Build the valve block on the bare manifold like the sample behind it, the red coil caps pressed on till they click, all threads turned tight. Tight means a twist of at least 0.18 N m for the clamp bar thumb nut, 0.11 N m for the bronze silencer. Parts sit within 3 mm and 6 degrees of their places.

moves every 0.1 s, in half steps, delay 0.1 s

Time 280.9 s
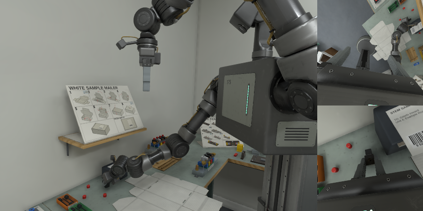C507 R428643497448572546568503573024e530585486 L486507407500600500492500600110e542421364

R570448504506478553500e640558574
R577444507508476562500e643542577
R584442508509476565500e636524579
R584440508506478561500e621508574
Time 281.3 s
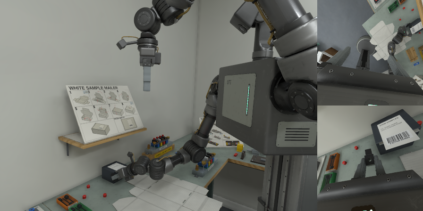C507 R443632497419545537551523583024e559594501 L487507407500600500492500600110e542421364

R587446511500482550500
R591452516493486536500
R593460521483492519500
R595468528473496501500
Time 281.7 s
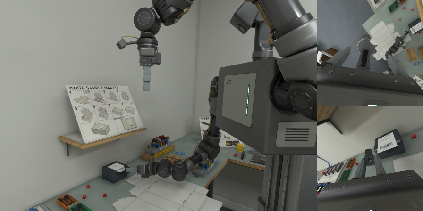C507 R462622500405519527532537587024e580592515 L487507407500600500492500600110e542421364

R592478533463500484500
R593484536457504468500
R594490539452512455500
R594496539448516443500
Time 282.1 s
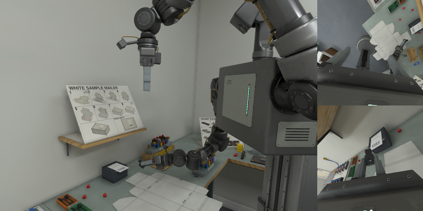C507 R482617506410539520540554574024e595582532 L487507407500600500492500600110e542421364

R573498532459516449500
R545500522476514465500e486440572
R527502514484510476500e478450556
R522502510487508479500e463440565
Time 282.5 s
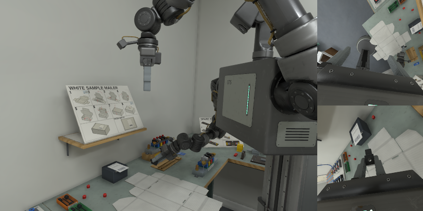C507 R495617512429568515564555554024e594568549 L487507407500600500492500600110e542421364

R523500508486508481500e442420577
R525500509486508481500
R524500506487508479500
R526502509487508479500
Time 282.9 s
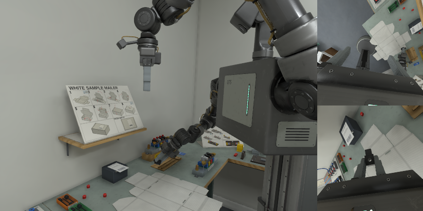C507 R500617513439578512574551545024e580550564 L487507407500600500492500600110e542421364

R530502517488512477500
R533502519487516475500
R534502521487516475500
R534502521487516475500
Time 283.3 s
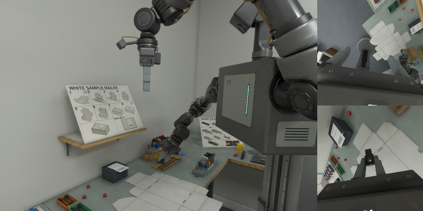C507 R505617516453588509584542533024e565537570 L487507407500600500492500600110e542421364

R533502519487516475500
R533500519486520472500
R555500528481534459500
R578498541474552445500
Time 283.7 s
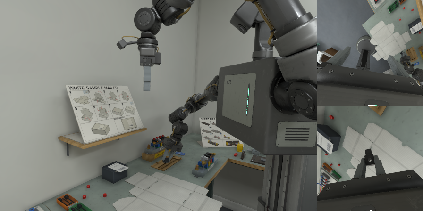C507 R513617520471596504595528517024e560531571 L487507407500600500492500600110e542421364

R590496548474566439500
R591494551481572439500
R589494552488576442500
R582496553495580446500
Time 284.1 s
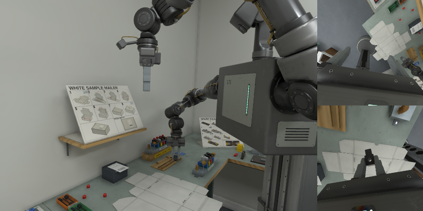C507 R532616530512599492594486469024e562520574 L487507407500600500492500600110e542421364

R577498553502582451500
R573498553509582454500
R570500554516582459500
R566502555519580460500
